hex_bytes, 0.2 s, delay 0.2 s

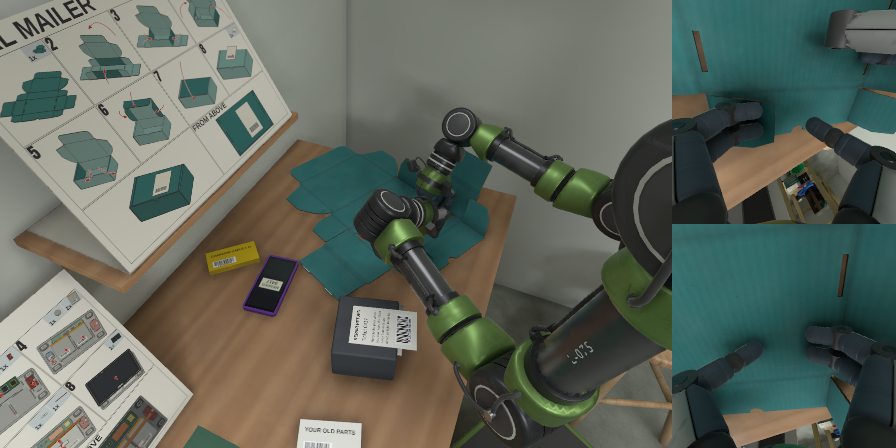R 210 736 770, 2 100 2, 78 -3 63, 42, tips 0 -30 129, 12 29 131, -12 29 131. L 183 703 648, 27 93 25, 73 -37 57, 42, tips 0 31 130, 12 -29 131, -12 -28 130. Camera 740, -1 70 71, 100 1 0

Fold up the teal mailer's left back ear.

8007FF80080080080092080080080080080080080080080091B6D078A800800800AB28008008008008008008007F280C
